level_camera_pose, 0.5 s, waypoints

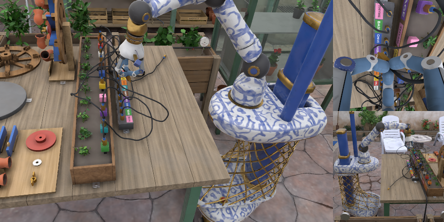R -99 591 930, -17 98 4, -96 -18 21, 3, tips 0 -7 130, 9 4 133, -10 5 133. Base. Camera 805, 6 63 77, 100 -9 0
R475648483483598504404482521003t500500500i500500500m500500500 B500500500

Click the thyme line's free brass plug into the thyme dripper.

R456659482493600499400493501000t500505498i488494491m511494492
